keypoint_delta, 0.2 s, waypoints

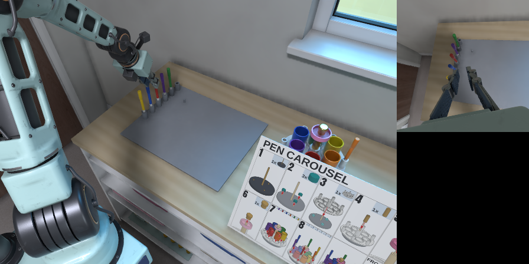R -188 617 791, 15 87 47, 96 -1 -28, 23. Base. Camera 822, -3 74 67, 100 4 0

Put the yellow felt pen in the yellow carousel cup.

R461512514497499503497499505
